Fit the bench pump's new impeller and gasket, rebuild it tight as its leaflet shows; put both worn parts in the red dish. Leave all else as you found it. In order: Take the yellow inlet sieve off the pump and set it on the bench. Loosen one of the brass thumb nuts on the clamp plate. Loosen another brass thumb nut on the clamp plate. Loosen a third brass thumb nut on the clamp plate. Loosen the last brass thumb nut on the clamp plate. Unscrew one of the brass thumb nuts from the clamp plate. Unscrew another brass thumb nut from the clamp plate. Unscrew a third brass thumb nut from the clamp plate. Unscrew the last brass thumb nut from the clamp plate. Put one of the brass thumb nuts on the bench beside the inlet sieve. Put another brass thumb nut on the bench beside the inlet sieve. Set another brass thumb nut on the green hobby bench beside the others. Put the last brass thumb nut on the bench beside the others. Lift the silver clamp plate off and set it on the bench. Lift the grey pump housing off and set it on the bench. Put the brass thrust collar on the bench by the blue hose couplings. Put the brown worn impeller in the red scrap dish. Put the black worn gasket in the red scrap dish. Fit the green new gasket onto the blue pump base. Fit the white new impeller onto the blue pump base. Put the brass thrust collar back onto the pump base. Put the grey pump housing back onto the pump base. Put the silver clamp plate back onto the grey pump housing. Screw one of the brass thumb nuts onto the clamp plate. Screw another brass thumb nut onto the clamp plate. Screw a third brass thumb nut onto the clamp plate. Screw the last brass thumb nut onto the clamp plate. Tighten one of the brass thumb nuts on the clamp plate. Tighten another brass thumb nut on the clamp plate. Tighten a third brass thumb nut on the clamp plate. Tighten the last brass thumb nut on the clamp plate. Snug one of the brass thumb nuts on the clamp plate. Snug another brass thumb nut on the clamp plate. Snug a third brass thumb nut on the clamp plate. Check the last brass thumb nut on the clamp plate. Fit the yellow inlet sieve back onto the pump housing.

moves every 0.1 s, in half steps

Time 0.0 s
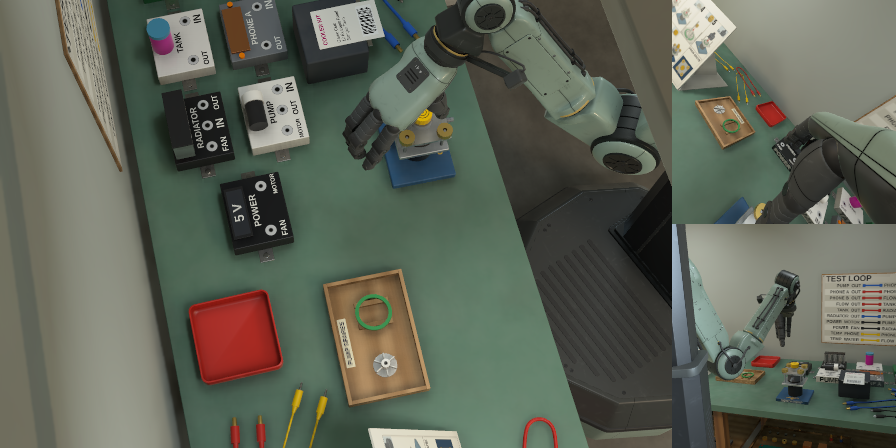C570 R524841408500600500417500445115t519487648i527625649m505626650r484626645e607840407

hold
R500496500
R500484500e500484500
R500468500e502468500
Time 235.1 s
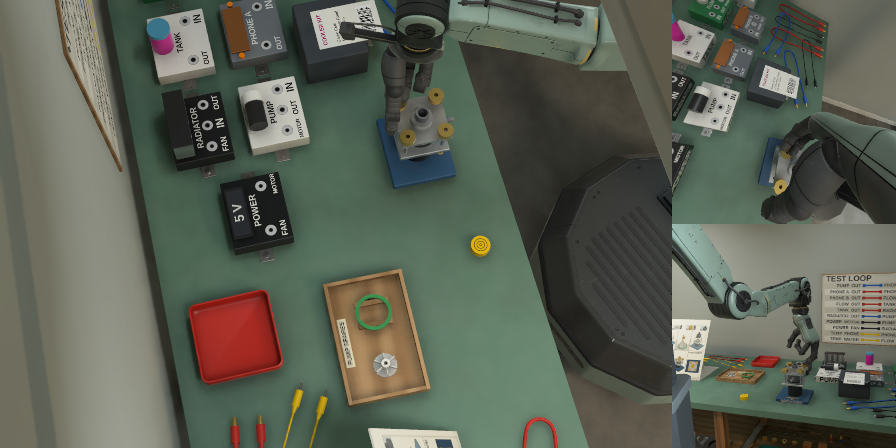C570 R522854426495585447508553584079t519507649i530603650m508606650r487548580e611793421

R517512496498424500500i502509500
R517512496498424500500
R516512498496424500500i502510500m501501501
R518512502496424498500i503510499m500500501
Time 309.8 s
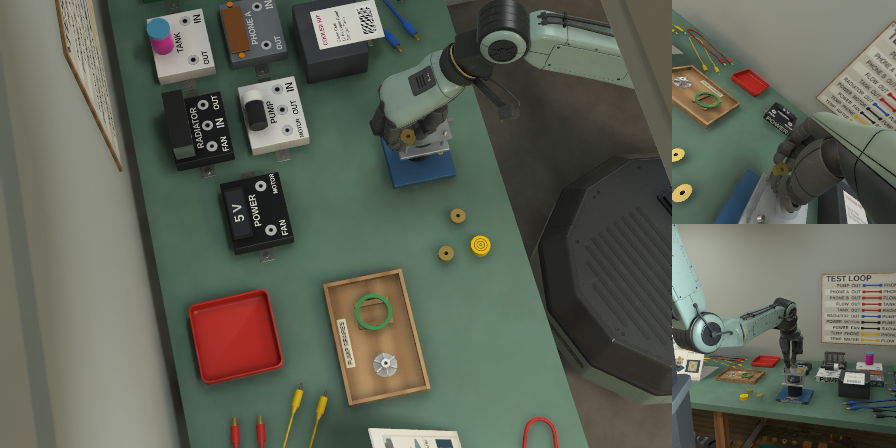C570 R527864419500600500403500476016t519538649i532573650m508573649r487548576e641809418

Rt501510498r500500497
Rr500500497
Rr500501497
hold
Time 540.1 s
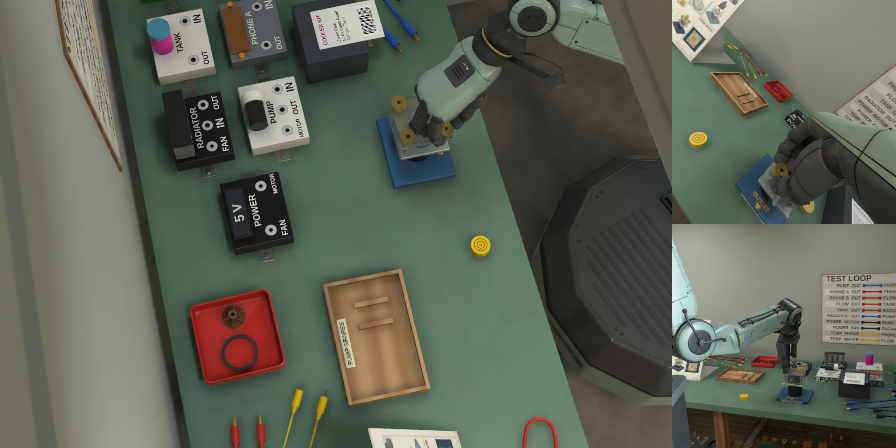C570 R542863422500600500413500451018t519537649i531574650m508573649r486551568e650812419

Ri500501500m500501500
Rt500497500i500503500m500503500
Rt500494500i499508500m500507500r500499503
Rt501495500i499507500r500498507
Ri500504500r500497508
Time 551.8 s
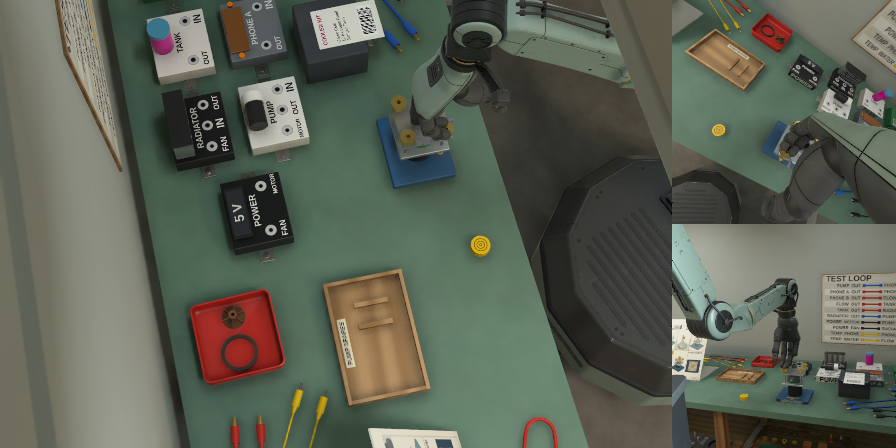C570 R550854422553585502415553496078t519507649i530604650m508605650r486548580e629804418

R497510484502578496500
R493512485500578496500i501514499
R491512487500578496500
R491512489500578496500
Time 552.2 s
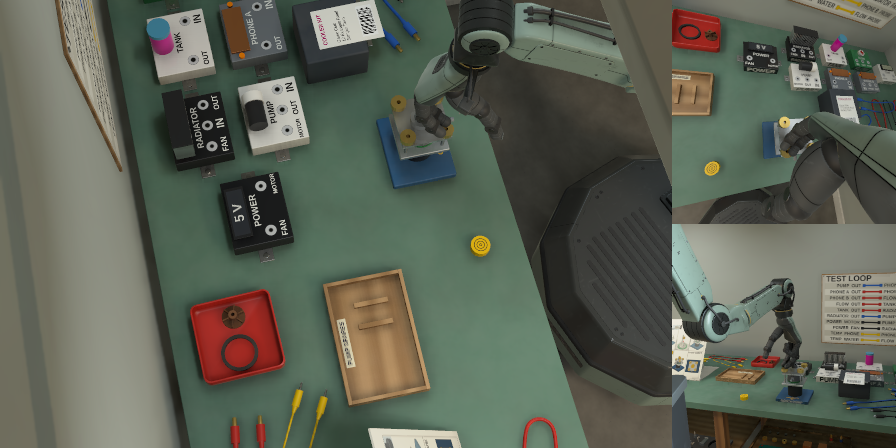C570 R549854417545585472427553544079t519507649i530605650m508606650r486548580e631805417

R489512491500578496500i502515498
R487512493498576496500
R487512493498576498500i503515498
R486512497498576498500
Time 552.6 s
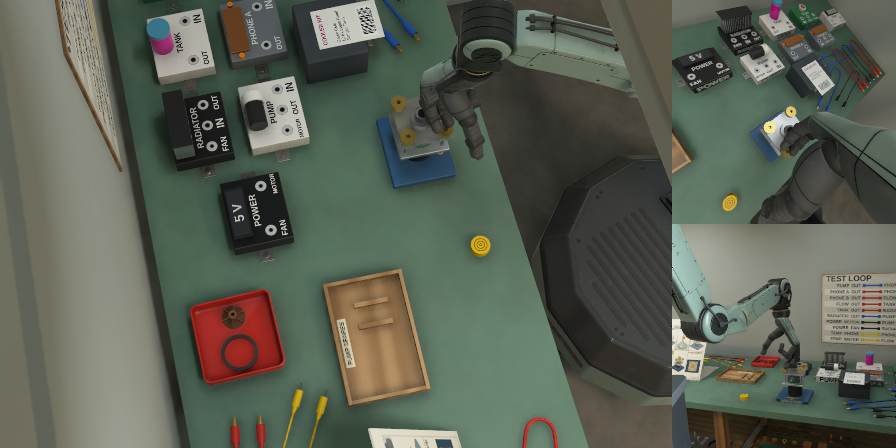C570 R545854414522585451463553576080t519507649i530605650m508607650r486548580e631805416

R486512499498576498500
R484512501498576496500m500501500
R484512503498576496500
R486512505498576498500i503514499
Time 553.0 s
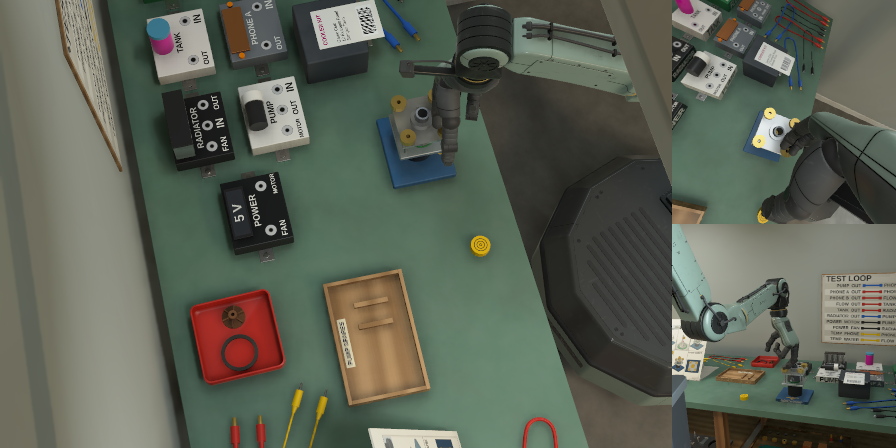C570 R540854414493585447511553584080t519507649i530606650m508607650r486548580e630805415

R487512507498574500500m500500499
R487512509496576500500
R489514511496578500500m500499500
R489514513498578500500
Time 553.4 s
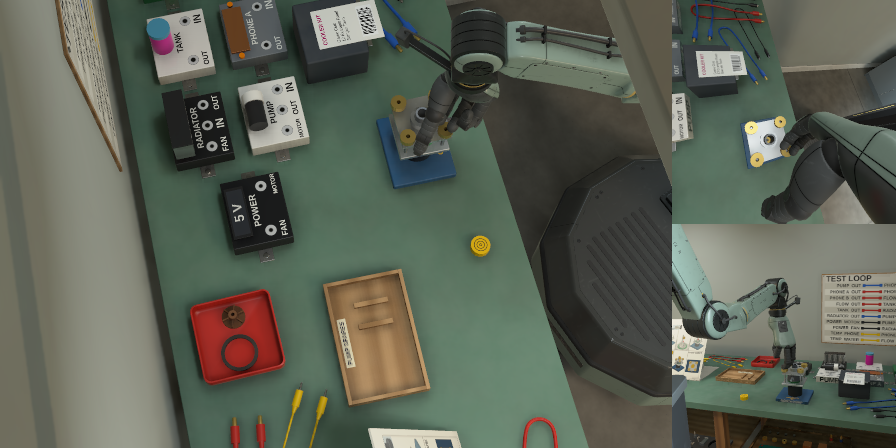C570 R536854416464584460554554565080t519507649i531605650m508607649r486548580e628804414

R493514513498578500500
R495514516496578500500
R497512516496576500500
R499504512498552500500
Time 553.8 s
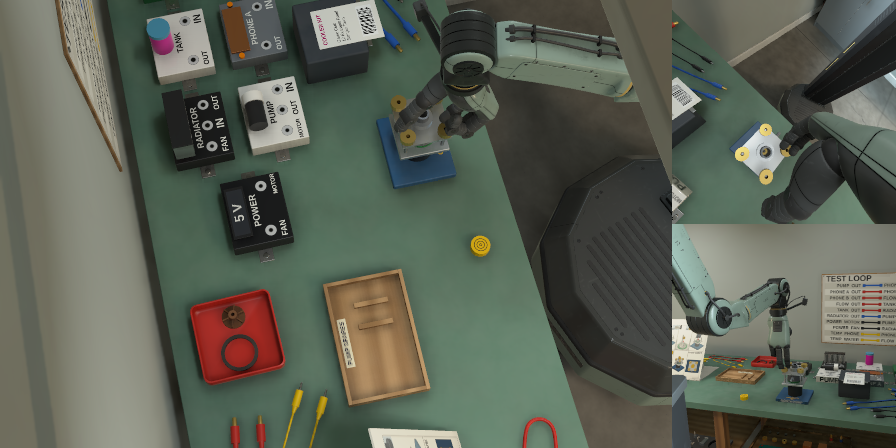C570 R534854420448584486581554524080t519507649i531606650m508606650r486548580e625802414

R499496506498520500500
R502494502
hold
Ri498492501
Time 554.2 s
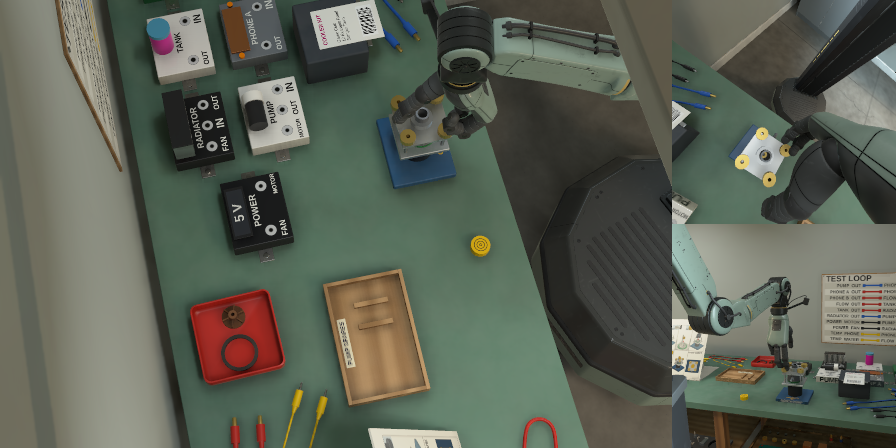C570 R534853421447584490583554516087t519507649i533619649m508606650r486548580e625802414

Ri498488501
Ri498488501
hold
hold
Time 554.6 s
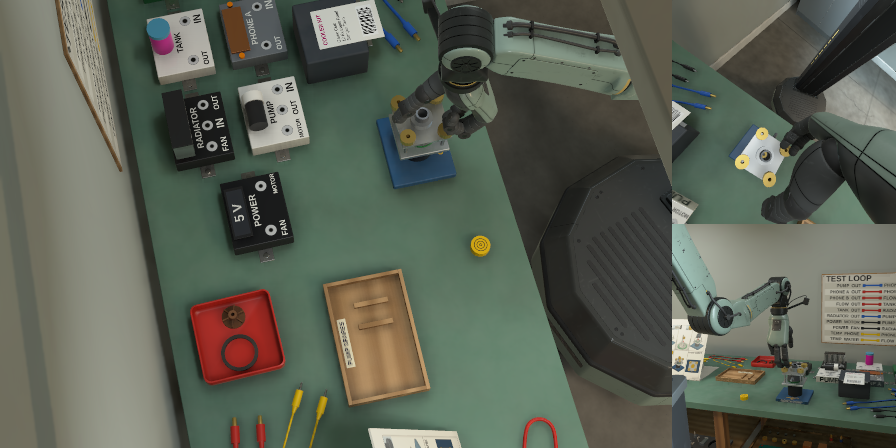C570 R534853421447584490582554516080t519507649i531606650m508606650r486548580e625802414

hold
R503500494500468500500
R503502488500434500500
R503502486500424500500
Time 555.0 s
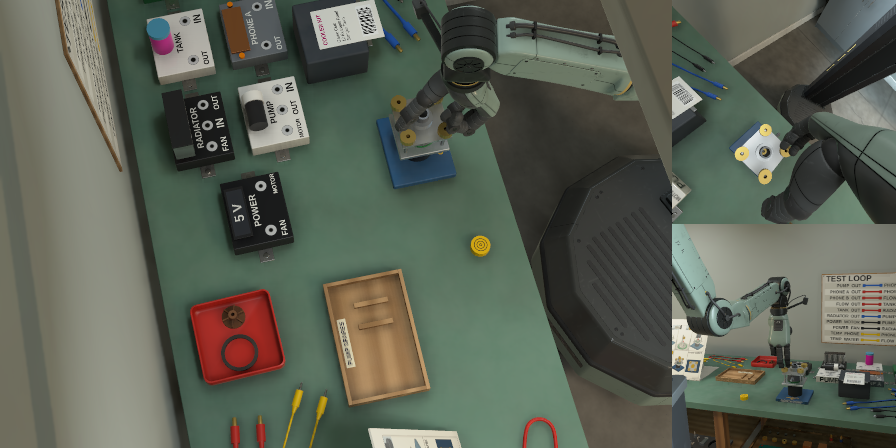C570 R535853419451584477576554536080t519507649i531606650m508606650r486548580e626803414

R505500486500426500500
R509500489500426500500
R511502489500424500500
R513500491500426500500
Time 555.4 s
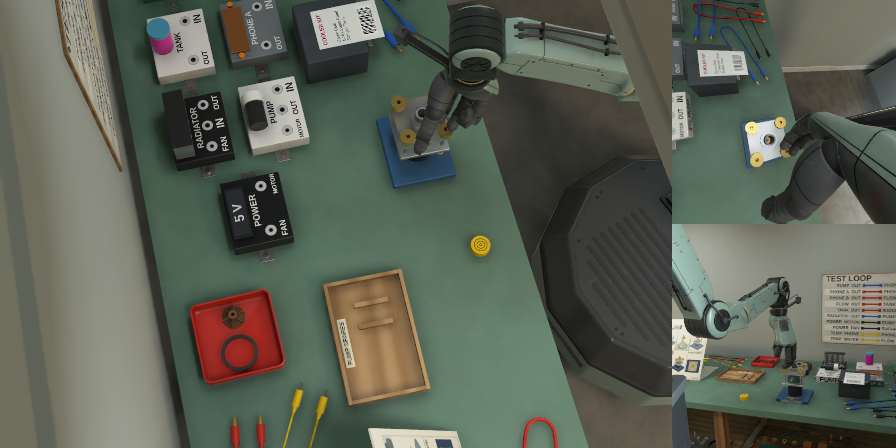C570 R537853415472584454543554572080t519507649i531606650m508606650r486548580e628804415

R515500493500426500500
R513500493500426500500
R512500495500426502500
R514500499498428502500
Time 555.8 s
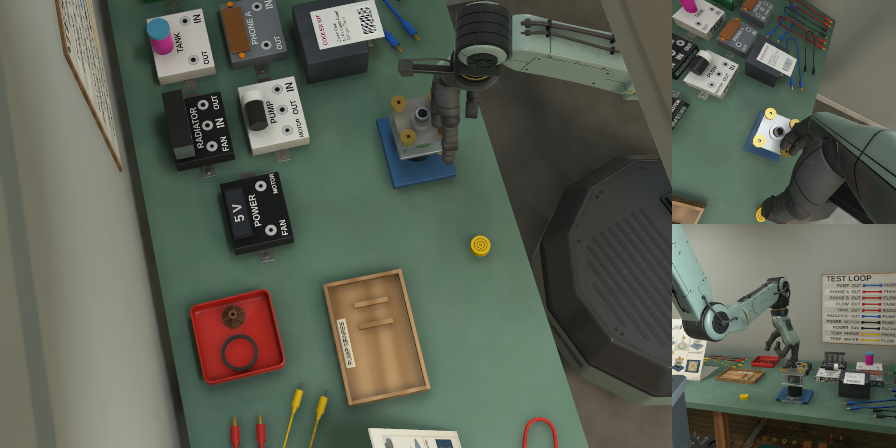C570 R541853414502584446497554584080t519507649i531606650m508606650r486548580e630805415

R516500501500428500500
R516500503500426500500
R514500505500426500500
R514500505500428500500
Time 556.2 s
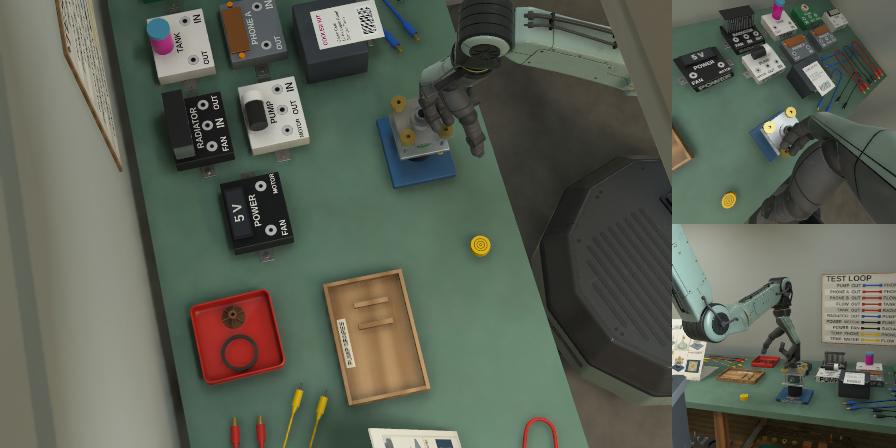C570 R546853415531584455452554569080t519507649i531606650m508606650r486548580e631805416

R511500507500426500500
R511500511500424500500
R511500513500426500500
R509500513500426500500
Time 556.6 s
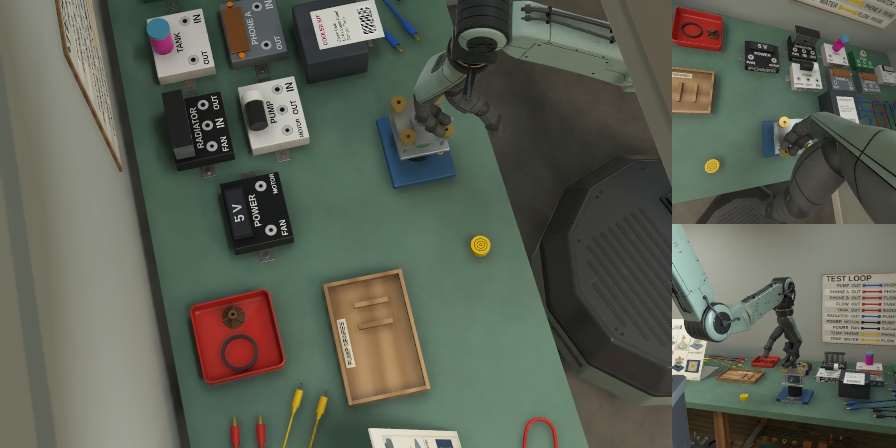C570 R549854418550584480422554531080t519507649i531606650m508606650r486548580e630805417

R505500514500424500500
R503500514500424500500
R501500514500424500500
R499500516500422500500
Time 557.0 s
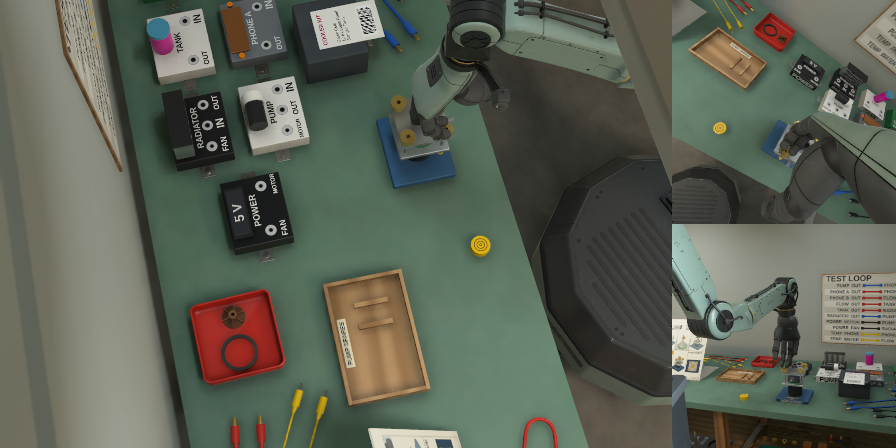C570 R550854423553584512418554483080t519507649i531606650m508606650r486548580e628804418

R497498516500422500500
R493500513500422500500
R491500511500422500500
R491500511500422500500
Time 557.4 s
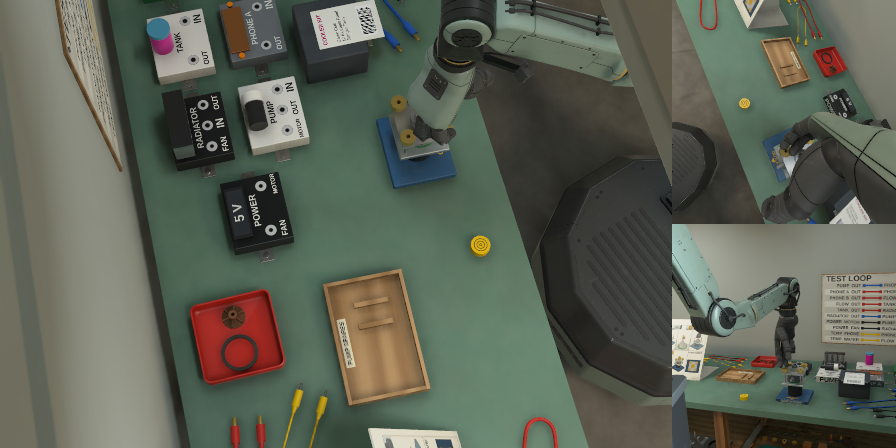C570 R548853427537584540443554439080t519507649i531606650m508606650r486548580e625802418

R489500511500422500500
R487500509500422500500
R485498507500422500500
R486498503500422498500
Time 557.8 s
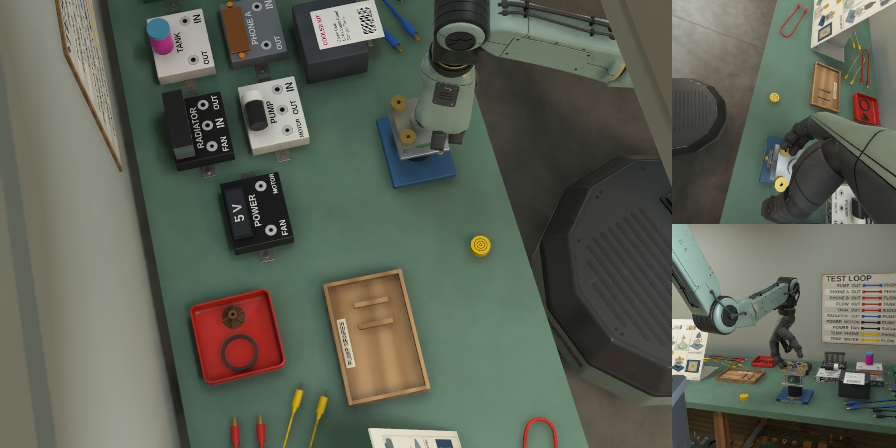C570 R545854430511584553482554418080t519507649i531606650m508606650r486548580e623801418

R484500501500422498500
R484500501500422500500
R486500497500422500500
R486500495500422500500
